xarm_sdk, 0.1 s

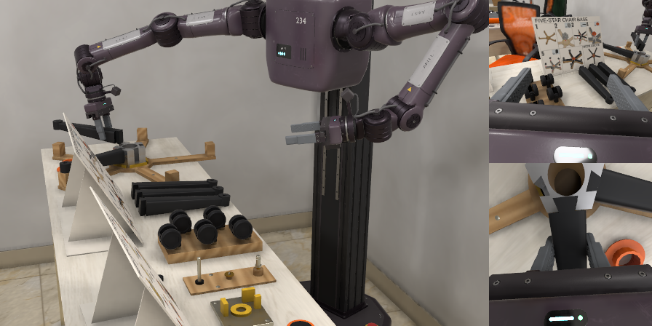R 408 -626 104, -10 19 -98, 87 50 0, 41. L 379 240 280, 61 -78 -15, -79 -61 -2, 110. Base. Camera 1559 1368 735, -64 -71 -31, -74 67 0
right.set_servo_cartesian([408.3, -626.4, 104.3, 179.8, -12.2, 120.0])
right.set_gripper_position(318)
left.set_servo_cartesian([379.3, 240.3, 280.1, -172.0, -81.5, -60.0])
left.set_gripper_position(850)
base.move(0.0, 0.0, 0.0)

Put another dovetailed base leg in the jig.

right.set_servo_cartesian([409.3, -626.5, 100.6, 179.8, -12.2, 120.0])
right.set_gripper_position(225)
left.set_servo_cartesian([379.3, 240.5, 279.8, -172.2, -81.5, -59.8])
